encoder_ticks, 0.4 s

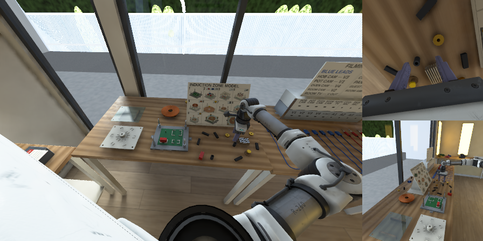R joints 48 91 -94 85 -88 86 -61, 813 -49 72, -1 1 -100, 99 15 -1, 56. Torso joints 678. Base. Camera 245 36 635, 66 32 -68, 44 -90 0
2589,3083,974,3017,1045,3024,1352,56,678,0,0,2048

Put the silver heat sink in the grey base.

2589,3077,970,2895,1047,3025,1092,56,678,0,0,2048
